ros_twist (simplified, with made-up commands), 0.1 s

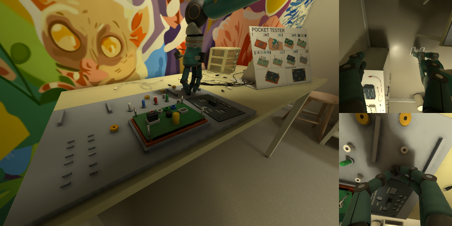R 528 -357 41, 0 0 -100, 31 -95 0, 19, tips 0 -18 146, 12 17 147, -12 17 146. L 338 506 386, 0 0 -100, 0 -100 0, 126, tips 0 75 145, 12 -74 147, -12 -74 147. Base. Head -31 31. Camera 174 -47 205, 73 -44 -51, -52 -86 0

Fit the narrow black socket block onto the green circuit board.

right_twist: {linear: {x: -0.003, y: 0.002, z: -0.008}, angular: {x: 0.00, y: 0.00, z: 0.00}}
right_gripper: {position: 0.017}
right_thumb: {thumb_x: 0.000, thumb_y: 0.020, thumb_z: 0.000}
right_index: {index_x: 0.000, index_y: -0.022, index_z: 0.000}
right_middle: {middle_x: 0.000, middle_y: -0.019, middle_z: 0.000}
left_twist: {linear: {x: 0.000, y: 0.000, z: 0.000}, angular: {x: 0.00, y: 0.00, z: 0.00}}
left_gripper: {position: 0.126}
left_thumb: {thumb_x: 0.000, thumb_y: 0.000, thumb_z: 0.000}
left_index: {index_x: 0.000, index_y: 0.000, index_z: 0.000}
left_middle: {middle_x: 0.000, middle_y: 0.000, middle_z: 0.000}
cmd_vel: {linear: {x: 0.000, y: 0.000}, angular: {z: 0.00}}
head: {pan: 0.00, tilt: 0.00}
